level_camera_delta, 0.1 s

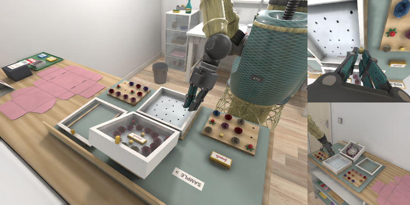R 136 421 483, -33 91 -26, 61 0 -79, 13. Base. Camera 528, -2 64 77, 100 4 0

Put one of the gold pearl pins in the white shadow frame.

R449502513500500500498
